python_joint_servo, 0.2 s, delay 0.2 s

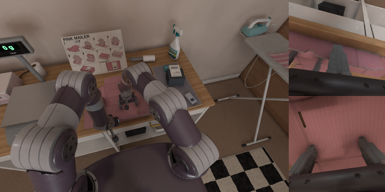R joints -18 64 20 69 -1 27 19, 516 -45 835, 0 0 -100, 0 100 0, 94. L joints -22 33 47 106 0 -27 22, 391 62 879, 33 -14 -93, 2 99 -14, 0. Torso joints 811. Base. Camera 37 -19 1678, 52 -15 -84, -27 -96 0
right.servo_j([-0.319, 1.116, 0.344, 1.196, -0.018, 0.469, 0.339])
right.gripper.move(0.094)
left.servo_j([-0.379, 0.571, 0.816, 1.849, -0.008, -0.477, 0.390])
left.gripper.move(0.000)
torso.move(0.811)
base.move(0.000, 0.000, 0.000)

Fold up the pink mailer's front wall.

right.servo_j([-0.329, 1.148, 0.339, 1.173, -0.067, 0.484, 0.387])
left.servo_j([-0.278, 0.764, 0.502, 1.712, -0.030, 0.032, 0.315])
